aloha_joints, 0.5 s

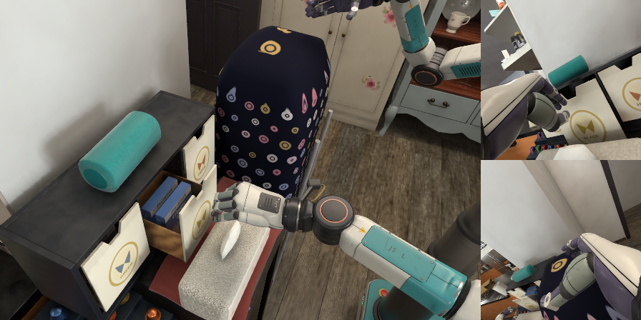R joints 44 28 -13 113 -126 67 -99, 580 -89 460, 23 93 -29, 97 -24 -3, 93, tips 15 -10 122, 21 103 119, 4 105 123, -13 105 119, -28 101 98. L joints 20 60 -28 96 -15 -28 91, 628 419 211, 71 -2 -70, -68 -27 -68, 10, tips 15 -35 122, 21 -60 122, 4 -60 123, -12 -61 120, -28 -63 108. Torso joints 550. Camera 447 826 763, 26 -68 -69, -91 -40 6
[0.349, 1.048, -0.490, 1.677, -0.260, -0.490, 1.587, 0.11, 0.015, -0.035, 0.122, 0.021, -0.060, 0.122, 0.004, -0.060, 0.123, -0.012, -0.061, 0.120, -0.028, -0.063, 0.108, 0.772, 0.494, -0.228, 1.976, -2.191, 1.170, -1.729, 1.00, 0.015, -0.010, 0.122, 0.021, 0.103, 0.119, 0.004, 0.105, 0.123, -0.013, 0.105, 0.119, -0.028, 0.101, 0.098, 0.550]

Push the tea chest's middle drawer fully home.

[0.373, 0.999, -0.518, 1.637, -0.312, -0.485, 1.602, 0.11, 0.015, -0.035, 0.122, 0.021, -0.060, 0.122, 0.004, -0.060, 0.123, -0.012, -0.061, 0.120, -0.028, -0.063, 0.108, 0.775, 0.493, -0.230, 1.974, -2.193, 1.171, -1.727, 1.00, 0.015, -0.010, 0.122, 0.021, 0.103, 0.119, 0.004, 0.105, 0.123, -0.013, 0.105, 0.119, -0.028, 0.101, 0.098, 0.549]
